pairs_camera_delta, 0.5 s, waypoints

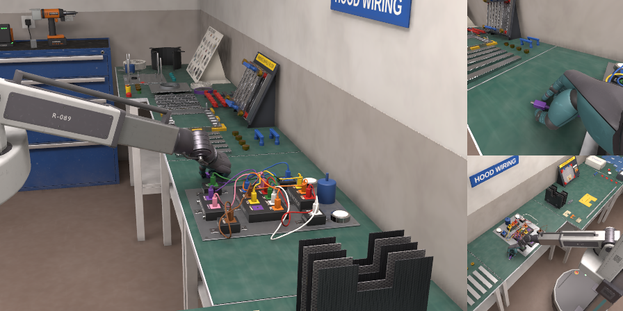R -75 59 1867, -32 59 74, 85 -17 50, 8, tips 16 28 122, 15 67 123, 6 36 87, -8 32 78, -18 32 70. Base. Camera 678, 0 -95 -33

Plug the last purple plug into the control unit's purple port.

position x=+0 y=+4 z=+1 rotation rx=-0.1 ry=+0.0 rz=-0.1 grip=-3 thumb thumb_x=-2 thumb_y=+3 thumb_z=+0 index index_x=+0 index_y=-4 index_z=-1 middle middle_x=+0 middle_y=+0 middle_z=-1 ring ring_x=+0 ring_y=-1 ring_z=-1 little little_x=+0 little_y=+0 little_z=+0 | base forward=+0 left=+0 turn_left=+0.0
